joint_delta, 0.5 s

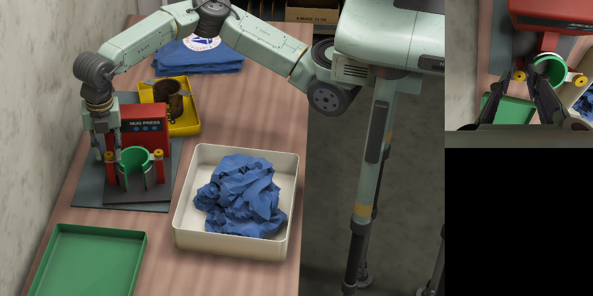R joints 12 112 -91 81 -69 92 134, 717 290 130, 0 0 -100, -90 -43 0, 33. Torso joints 502. Base. Camera 31 1442 1354, 24 -69 -68, -95 -30 -2

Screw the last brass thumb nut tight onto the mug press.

R529530565539527545535540
